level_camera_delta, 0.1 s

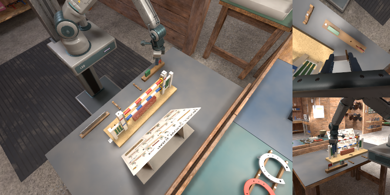R 47 770 717, 1 100 4, 7 -4 100, 38. Base. Camera 1686, -3 87 49, 100 3 0

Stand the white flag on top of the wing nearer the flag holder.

R504487489500480500490 B500500500
